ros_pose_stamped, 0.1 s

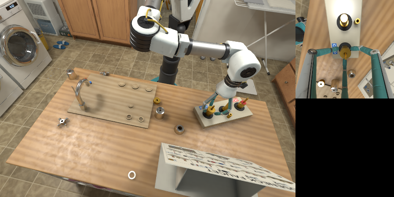R 569 -246 79, 0 0 -100, 64 -77 0, 46, tips 0 -30 199, 26 15 200, -26 15 200. Base. Camera 699 -757 698, -47 36 -81, 55 83 5
pose: {position: {x: 0.5687, y: -0.2457, z: 0.0791}, orientation: {x: 0.941, y: 0.338, z: 0.000, w: 0.001}}
gripper: {position: 0.0464}
thumb: {thumb_x: 0.0000, thumb_y: -0.0297, thumb_z: 0.1994}
index: {index_x: 0.0256, index_y: 0.0146, index_z: 0.1995}
middle: {middle_x: -0.0256, middle_y: 0.0148, middle_z: 0.1998}
base: {forward: 0.0000, left: 0.0000, turn_left: 0.000}

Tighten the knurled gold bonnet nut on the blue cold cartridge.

pose: {position: {x: 0.5690, y: -0.2455, z: 0.0795}, orientation: {x: 0.787, y: 0.616, z: 0.000, w: 0.001}}
gripper: {position: 0.0462}
thumb: {thumb_x: 0.0000, thumb_y: -0.0290, thumb_z: 0.1995}
index: {index_x: 0.0257, index_y: 0.0148, index_z: 0.1995}
middle: {middle_x: -0.0256, middle_y: 0.0149, middle_z: 0.1999}
base: {forward: 0.0000, left: -0.0001, turn_left: 0.000}
